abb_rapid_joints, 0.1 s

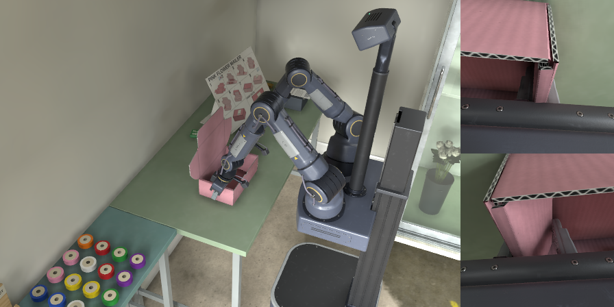R joints -41 56 -29 107 -17 11 41, 497 -65 29, 34 -2 -94, 5 100 0, 41. L joints -22 48 -26 111 -20 5 21, 503 170 23, 34 -2 -94, 4 100 0, 9. Torso joints 481. Base. Camera -135 1530 1408, 31 -73 -61, -92 -39 1
T_ROB_R: MoveAbsJ [-40.9,55.9,-29.1,107.0,-16.6,11.3,41.1], vmax, fine, tool0;
T_ROB_R: g_MoveTo 41.1;
T_ROB_L: MoveAbsJ [-22.2,48.2,-25.5,111.2,-19.8,5.4,21.3], vmax, fine, tool0;
T_ROB_L: g_MoveTo 8.8;
Set_torso [480.9];
Set_base [0.0,0.0,0.0];

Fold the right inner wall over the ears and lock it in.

T_ROB_R: MoveAbsJ [-40.1,55.4,-29.3,107.9,-16.9,10.0,40.5], vmax, fine, tool0;
T_ROB_R: g_MoveTo 24.1;
T_ROB_L: MoveAbsJ [-22.3,48.2,-25.6,111.4,-19.9,5.0,21.2], vmax, fine, tool0;
T_ROB_L: g_MoveTo 1.1;
